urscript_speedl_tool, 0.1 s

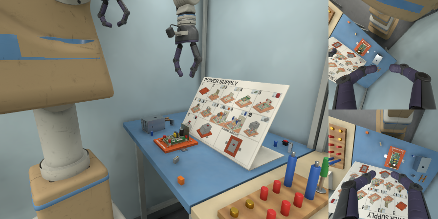R 75 41 614, 0 100 0, -65 0 76, 34, tips 0 -25 146, 0 25 147. L -187 -130 726, 0 100 0, -94 0 33, 25, tips 0 21 130, 0 -20 130. Base. Camera 350, -1 27 96, 100 3 0

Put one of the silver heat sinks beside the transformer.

speedl(in_tool([0.000, 0.000, 0.000, 0.00, 0.00, 0.00]), a=5) # right
rq_move(185) # right
set_thumb([0.000, 0.000, 0.000]) # right
set_index([0.000, 0.000, 0.000]) # right
speedl(in_tool([0.000, 0.000, 0.000, 0.00, 0.00, 0.00]), a=5) # left
rq_move(206) # left
set_thumb([0.000, 0.000, 0.000]) # left
set_index([0.000, 0.000, 0.000]) # left
set_base([0.069, -0.037, 0.57])
